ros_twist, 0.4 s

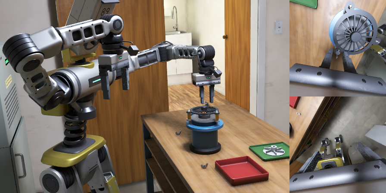R 295 -171 1224, 0 0 -100, 0 -100 0, 110. L 434 347 1059, 0 0 -100, -80 -60 0, 30. Base. Camera 894 -1154 1497, -44 86 -25, 90 44 -6

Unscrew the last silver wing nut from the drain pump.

right_twist: {linear: {x: 0.000, y: 0.000, z: 0.000}, angular: {x: 0.00, y: 0.00, z: 0.00}}
right_gripper: {position: 0.110}
left_twist: {linear: {x: 0.000, y: 0.000, z: -0.015}, angular: {x: 0.00, y: 0.00, z: 0.00}}
left_gripper: {position: 0.000}
cmd_vel: {linear: {x: 0.000, y: 0.000}, angular: {z: 0.000}}
